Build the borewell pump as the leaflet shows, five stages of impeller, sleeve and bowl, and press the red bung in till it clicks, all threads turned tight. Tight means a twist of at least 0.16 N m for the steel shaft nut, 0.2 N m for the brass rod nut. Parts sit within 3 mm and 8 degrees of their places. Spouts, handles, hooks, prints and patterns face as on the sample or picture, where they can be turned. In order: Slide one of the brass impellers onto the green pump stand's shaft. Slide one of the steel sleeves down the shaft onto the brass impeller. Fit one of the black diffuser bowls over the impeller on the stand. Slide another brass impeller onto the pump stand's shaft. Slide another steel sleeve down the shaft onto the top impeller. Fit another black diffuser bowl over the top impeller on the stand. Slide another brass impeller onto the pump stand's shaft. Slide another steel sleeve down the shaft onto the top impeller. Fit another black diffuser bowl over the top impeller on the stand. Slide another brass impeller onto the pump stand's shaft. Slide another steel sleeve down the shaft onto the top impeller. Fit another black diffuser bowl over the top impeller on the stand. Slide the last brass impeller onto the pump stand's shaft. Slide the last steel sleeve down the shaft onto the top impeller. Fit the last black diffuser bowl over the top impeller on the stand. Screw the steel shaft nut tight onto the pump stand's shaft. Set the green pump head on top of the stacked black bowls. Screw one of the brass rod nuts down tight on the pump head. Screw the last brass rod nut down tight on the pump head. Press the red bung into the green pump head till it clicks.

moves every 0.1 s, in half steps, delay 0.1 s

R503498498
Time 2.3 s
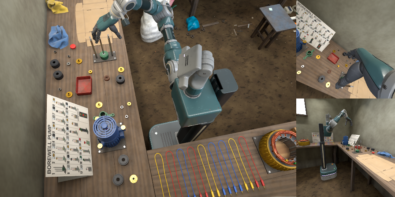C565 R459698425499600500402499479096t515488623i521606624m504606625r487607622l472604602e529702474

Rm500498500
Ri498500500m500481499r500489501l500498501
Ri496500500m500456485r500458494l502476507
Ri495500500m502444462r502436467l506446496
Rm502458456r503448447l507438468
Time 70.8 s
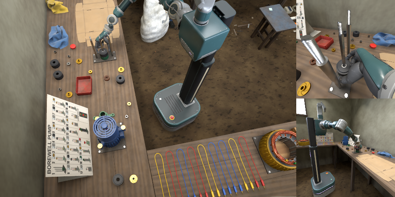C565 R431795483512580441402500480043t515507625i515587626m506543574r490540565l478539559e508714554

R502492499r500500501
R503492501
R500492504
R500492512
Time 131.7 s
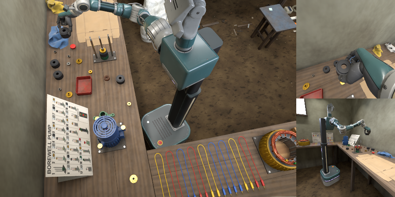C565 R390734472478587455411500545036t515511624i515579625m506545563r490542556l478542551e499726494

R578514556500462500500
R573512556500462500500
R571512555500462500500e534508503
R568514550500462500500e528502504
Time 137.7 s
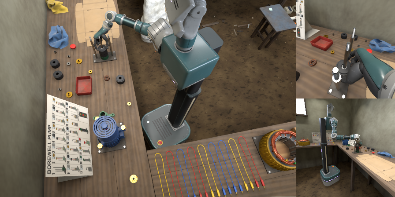C565 R430787482510587451402500480036t514511624i515579625m506545563r490542556l478542551e524748480

R503500505
R498500504
R494500501
R495500496
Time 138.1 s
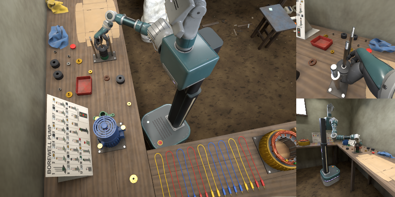C565 R430787483510586451402500480036t515511624i515579625m506545563r490542556l478542551e523748480

R499502494
R501504495
R502506496
R503504498
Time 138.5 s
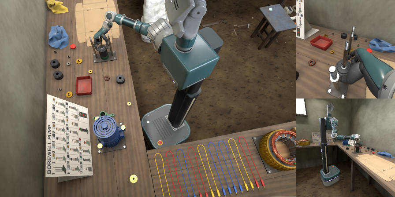C565 R430788483510587451402500480036t515510624i515578625m506545563r490542556l478542551e523748480

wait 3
Rt501511499i501490499
Rt499500500i500499500
Rt500499500i500501500
Rt500498500i500501500
R502502496t500498500i500502500
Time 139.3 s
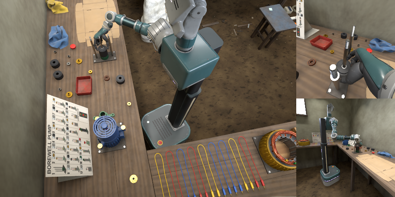C565 R430788483510587451402500480039t516508624i515581625m506545563r490542556l478542551e523748480

Rt500498500i500502500
Rt500497500i500506500m500499504r500500503l501498502
Rt500499500i500505500m500498507r500499504l501497503
Rm500498508r500497504l500498505
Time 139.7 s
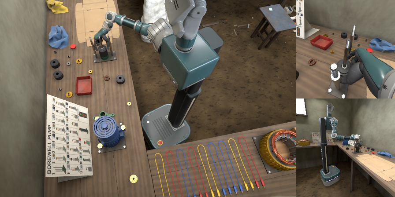C565 R430788482510587451402500480043t516506624i515585625m506544567r490542558l479540553e523748480

Rt499501500m500500506r500499505
Ri500502500m500501504l500500502
Rm500501503r500500504l501500502
Ri500502500r500500502
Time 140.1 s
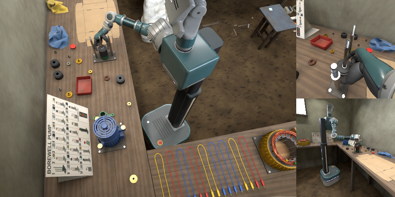C565 R430788482510587451402500480043t515507624i515586625m506544574r490540564l479539557e524748480

R499496498i500502500r500500502l501500502
R500494500r500500502l500500502
R499492503i500503500
R497492511
R496492521
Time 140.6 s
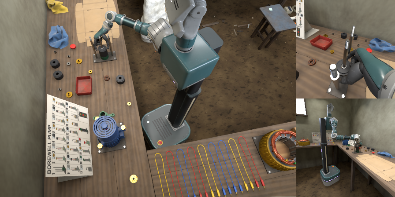C565 R430787483510587451402500480044t515507624i515587625m506544574r490540566l479539559e523748481

R494490532i500499500
R493488542
R492488545
R493492539
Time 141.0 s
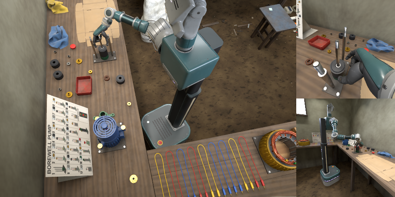C565 R428785491510586451402500480044t515507624i515587625m506544574r490540566l478539559e519744484

R494492532
R496494521
R499496510
hold
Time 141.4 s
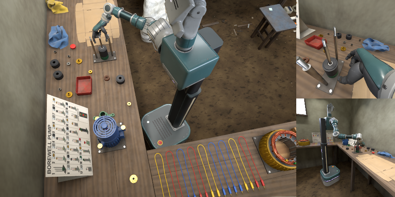C565 R427784497510586451402500480044t515507624i515587625m506544574r490540566l478539559e516742486

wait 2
Ri500501500
Rt500496501i500505501
Rt500489501i500512500
Rt500484499i500515498
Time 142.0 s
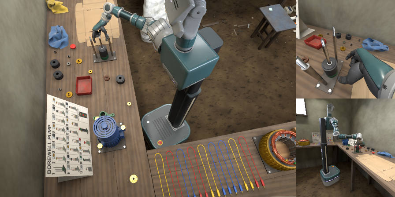C565 R427784497510587451402500480048t515504625i515591626m506544574r490540566l478539559e515742486

Rt500486498i500513498
hold
hold
hold
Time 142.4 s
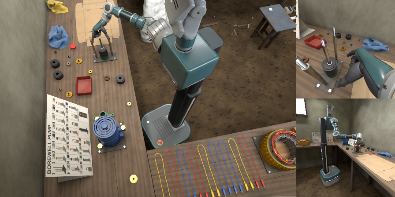C565 R427784497510587451402500480071t515488623i515606623m506544574r490540566l478539559e515742486

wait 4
R492496498t500502501i500492502
R480492498t500507501i500486502
R459488494500502500500t500511501i500483496
R440482489500504500500t500513501i500487493
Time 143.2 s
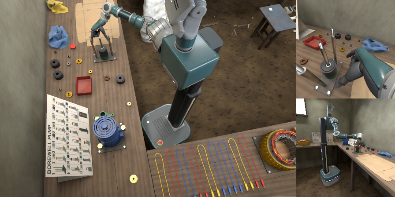C565 R423783497510586451402500480059t514493624i515591625m506544574r490540566l478539559e512741486

R423474481502506499500i500489485
R413466471503506501500i501489486e433474501
R412462455501508502500t500501497i501489490e440478497
R419462439500510500500t501505493i502490496
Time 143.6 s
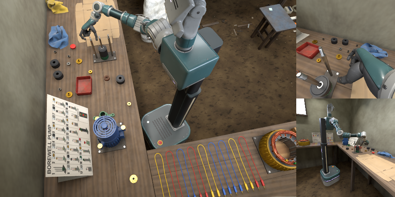C565 R405777491508587451401500485041t515503625i516576608m506544574r490540566l478539559e499737486

R430466423500512500500t501510486i502490500
R442470411501512502500t501511484i501495500
R454480400501512502500t500510487i500496500
R461490393498512501500t501510494i500498500
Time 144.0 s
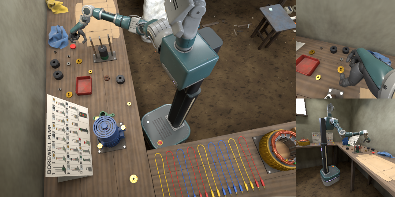C565 R392771474504587451400500493024t516516608i518567608m506544574r490540566l478539559e494738482

R465502391498510501500t501510498
R467512391500510500500t501505500i500499500
R470522392501510502500t500501499i501496498m500500499r500500499l500500499
R471532394498510501500t500501500i500499500m500500501r500499500l500500501
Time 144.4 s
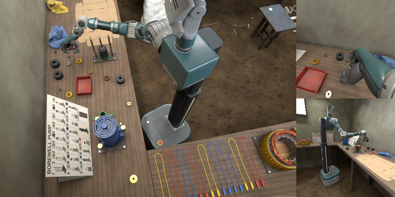C565 R384774452500587450400500500015t517524606i518565607m506544574r490540566l478539559e490743476

R473542397498508501500t501503500r500499500
R474548399500508500500t500504500i499502501m500500501r500500501
R481556402501508502500t500502499i500498499m500500499r500501499l501500499
R485562406501506502500t500502500i500501500m500500499r500501500l501500500
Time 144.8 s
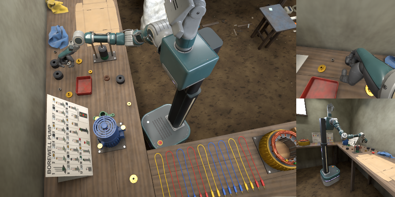C565 R378784431497587450400500506012t517527606i518565608m506544574r490540566l478539560e486749464

R493568411500506500500
R499566417500506500500
R504560430
R506550445501504502500
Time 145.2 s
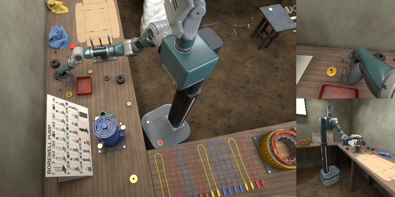C565 R376797413496587450400500509011t517528606i518566608m506544574r490541566l479539560e485755452

R508534463
R507520477
R505508490
hold
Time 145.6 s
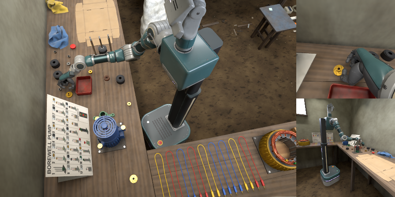C565 R377803408495587451401500510011t517528606i518566608m506544574r490541566l479539560e486757448

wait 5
R505498501
hold
hold
hold
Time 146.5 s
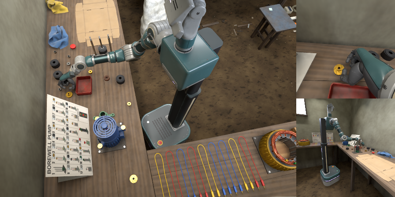C565 R378803408495587451401500510011t517528606i518566608m506544574r490541566l479539560e486757448

R501498497500498500500
R502500496500492500500
R503504493498484501500
R504508491500476500500
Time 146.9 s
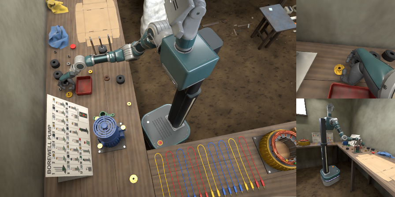C565 R378804407498587450400500505011t517528606i518566608m506544574r490541566l479539560e484756449

R503512486500470500500
R504512484500466500500
R504512484500464500500
R504512484500464500500
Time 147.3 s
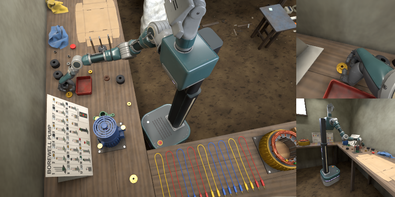C565 R378807405510587451402500482011t517528606i518566608m506544574r490541566l479539560e478753448

R504512488498470501500
R505514490498476501500
R505516492501484502500
R504516495501492502500
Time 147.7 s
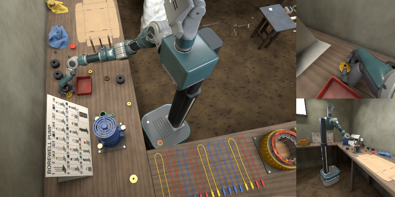C565 R379810402518586453407500464011t517528606i518566608m506544574r490541566l479539560e472750444

R503512498500496500500
R503506498
hold
hold
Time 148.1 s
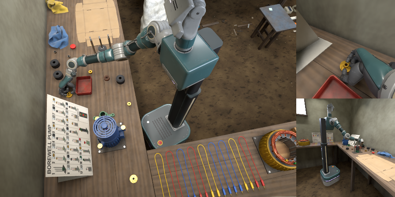C565 R379812402519586453407500462011t517529606i518566608m506544574r490541566l479539560e471749443

R503498501
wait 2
R503500501
R503502501
R503504498t500499500
hold
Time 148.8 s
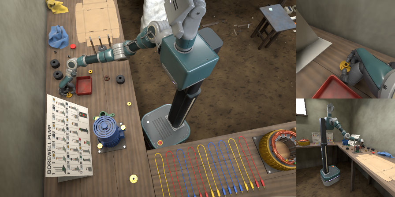C565 R379812402519586453407500463011t518529606i518566607m506544574r490541566l479539560e470749442

hold
R503500498t499504501i500496501
R501496497
Ri500495500
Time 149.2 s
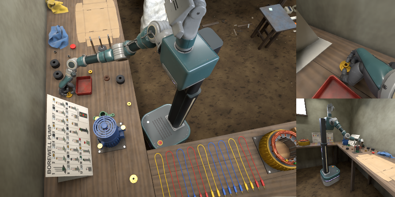C565 R378812402519586453407500463008t518531607i518563608m506544574r490541566l479539560e470749442

Rt500503500i501495500
Rt500499499i500498499
Rt500501498i501496498m500500499r500500498l500500498
Rt501503497i501495497m500500497r500500497l500500497
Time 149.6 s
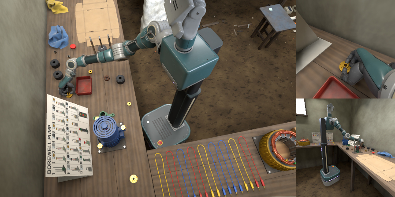C565 R378812402519586453407500463006t518531606i518561608m506543574r490541566l479539560e470749442

Rt500502499i500498499
Rt500503499i500497499m500500497r500500497l501500497
R503494498m500500497r500500497
R504488500i501496499m500500497l501501498
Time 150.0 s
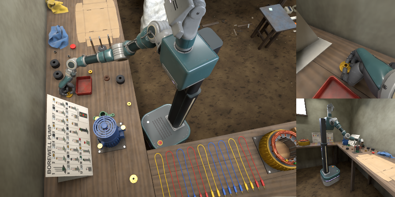C565 R378812402519586453407500463004t518533606i518561608m506544570r490540562l479539556e470749442

R504476502m500500497r500500497l500501498
R504462507
R504448519m500501498r499501498l500501498
R505434532t501503499i501495497m500501498
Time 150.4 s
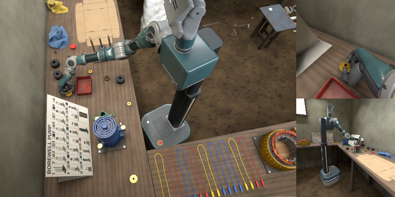C565 R379805404519587453407500463004t518533606i518560608m506544567r490541559l479540554e472749446

R508424549500502500500t501504499i501494497m500501498r500501498
R511420561i501493496m500500498r500501498l500501498
R517418571500502500500t501505498m500500498
R520418576t501506497i501492496r500501498
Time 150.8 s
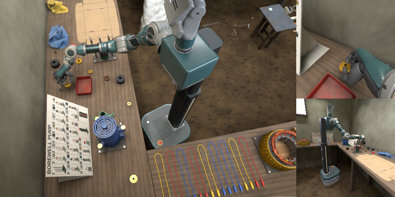C565 R380789416518587453407500464005t518533606i518560608m506545564r490542557l479541552e476746459

R527420580500502500500
R530422577t501507497i502491496r500501499
R538424575499502498500
R543424575499502498500
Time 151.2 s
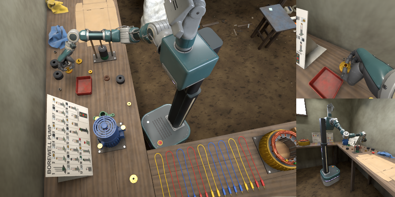C565 R386774432517587453406500466004t518533606i519560608m506545563r490543556l478542551e482741472

R546426577500502500500
R548428576500504500500
R553430576
R554432575499504498500
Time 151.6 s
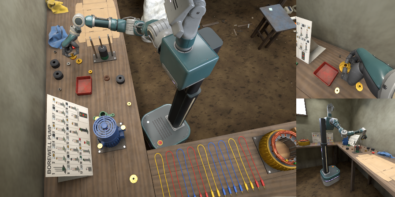C565 R396759448515587452405499468004t518533606i519559609m506545563r490543556l478542551e491736483

R555434576
R556438578502504499500
R557444583502504499500
R559454586500506500500
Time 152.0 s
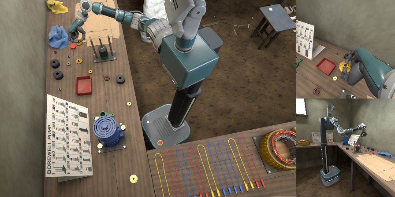C565 R407746465514587452404500471004t518533606i519559609m506545563r490543556l478542551e500733489

R560470588499506498500
R563486586499506498500
R564508578500506500500
R562526568500506500500
